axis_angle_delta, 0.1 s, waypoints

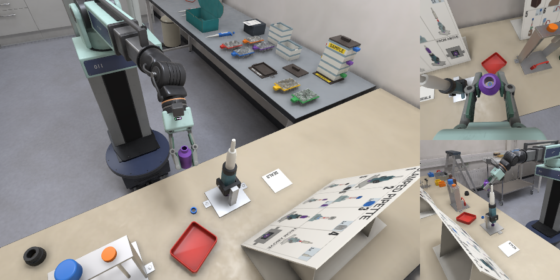R 813 30 216, 74 -16 -65, -21 -98 0, 31. Base. Camera 1156 -105 681, -59 35 -72, 49 87 3

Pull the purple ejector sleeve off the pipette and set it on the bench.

position: -1.6 -4.5 -7.5; rotation: 0.00 0.00 -1.00 3.8; gripper: 2.2
base: 0.0 0.0 0.0
